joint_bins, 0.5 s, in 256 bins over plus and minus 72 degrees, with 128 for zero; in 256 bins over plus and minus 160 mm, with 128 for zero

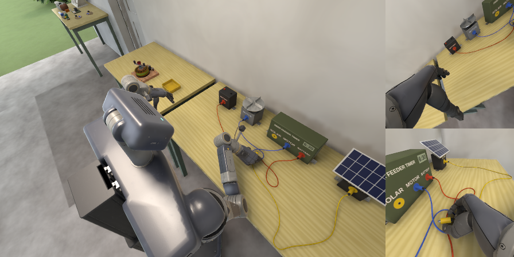R joints -8 34 -46 82 -30 -113 141, 528 -78 20, 62 -1 -78, -2 -100 0, 15, tips 14 25 125, 15 68 126, 7 43 73, -10 41 64, -22 40 57. L joints -76 -66 140 125 88 -107 8, 287 393 230, 0 0 -100, -100 0 0, 96, tips 15 12 123, 21 -106 124, 4 -106 125, -13 -107 122, -28 -104 102. Torso joints 571. Base. Camera 19 -343 925, 32 55 -77, 78 -61 -12

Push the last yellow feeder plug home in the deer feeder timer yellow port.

121 127 138 133 121 124 121 40 128 128 128 128 128 128 128 128 128 128 127 130 128 128 129 128 128 128 128 128 128 128 255 128 128 128 128 128 128 128 128 128 128 128 128 128 128 128 128 128 128 128
